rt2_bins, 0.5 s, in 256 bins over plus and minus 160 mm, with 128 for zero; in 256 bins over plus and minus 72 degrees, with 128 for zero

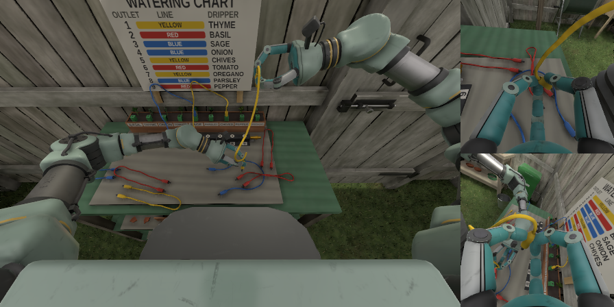R 491 -63 437, 1 95 -31, 100 -3 -5, 8, tips 0 -25 131, 5 -1 132, -5 -1 131. L 444 -47 121, -14 -88 -46, -83 -15 54, 5, tips 0 21 145, 5 -2 147, -5 -2 147. Base. Head 0 53. Camera 102 -1 631, 60 0 -80, 0 -100 0

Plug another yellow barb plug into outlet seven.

0 166 110 80 140 129 99 226 128 128 128 128 128 128 128 128 128 168 151 138 110 107 175 171 128 123 123 124 130 119 132 130 119 128 128 128 128 128
